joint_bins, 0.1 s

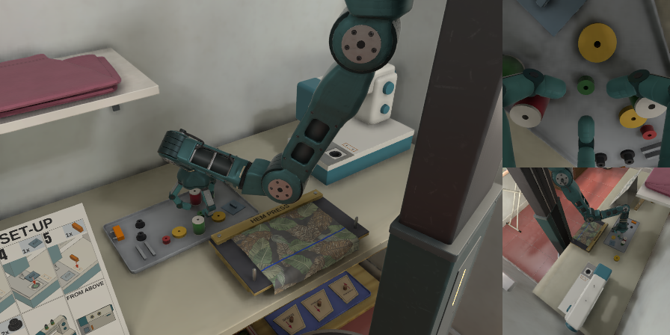R joints -22 16 88 -42 -105 -94, 461 75 31, 0 -1 -100, -25 97 -1, 45, tips 0 -31 136, 27 15 136, -27 16 137. Torso joints 677. Base. Camera -260 671 771, 56 -62 -55, -75 -66 -2

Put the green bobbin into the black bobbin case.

128 128 126 128 131 129 61 128 130 128 126 127 128 130 127 128 128 128 128 128
